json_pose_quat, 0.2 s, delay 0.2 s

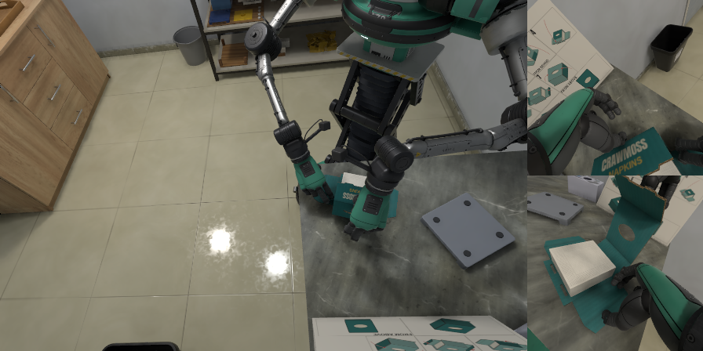R 437 81 18, -25 21 -95, 57 82 3, 50, tips 16 17 124, 24 81 125, 7 83 124, -10 41 64, -21 39 58. L 527 222 129, -14 -19 -97, -92 -35 20, 31, tips 15 -23 125, 23 -69 125, 6 -69 125, -10 -40 66, -22 -39 60. Base. Camera 854 318 834, -35 -43 -83, -65 75 -12
{"right": {"position": [0.437, 0.081, 0.018], "rotation": [0.150, -0.290, -0.943, -0.063], "gripper": 0.050, "thumb": [0.016, 0.017, 0.124], "index": [0.024, 0.081, 0.125], "middle": [0.007, 0.083, 0.124], "ring": [-0.010, 0.041, 0.064], "little": [-0.021, 0.039, 0.058]}, "left": {"position": [0.527, 0.222, 0.129], "rotation": [0.118, 0.821, -0.559, -0.003], "gripper": 0.031, "thumb": [0.015, -0.023, 0.125], "index": [0.023, -0.069, 0.125], "middle": [0.006, -0.069, 0.125], "ring": [-0.010, -0.040, 0.066], "little": [-0.022, -0.039, 0.060]}, "base": [0.000, 0.000, 0.000]}

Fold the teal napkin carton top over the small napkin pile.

{"right": {"position": [0.434, 0.078, 0.007], "rotation": [0.153, -0.291, -0.943, -0.056], "gripper": 0.055, "thumb": [0.015, 0.012, 0.125], "index": [0.023, 0.081, 0.125], "middle": [0.006, 0.081, 0.125], "little": [-0.021, 0.039, 0.059]}, "left": {"position": [0.480, 0.202, 0.138], "rotation": [0.111, 0.822, -0.559, 0.005], "gripper": 0.032, "thumb": [0.015, -0.022, 0.125], "little": [-0.021, -0.039, 0.060]}}
